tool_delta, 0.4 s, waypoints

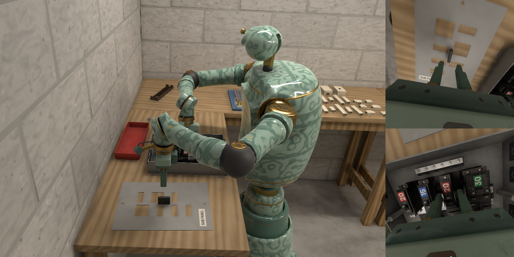R -2 745 1195, 0 98 -22, -100 0 -1, 36. L -72 691 909, 0 100 0, -5 0 100, 29. Base. Camera 1661, 2 47 88, 100 -4 0

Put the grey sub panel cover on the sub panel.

R507504394506499475500 L500499504500500500500 B500500500
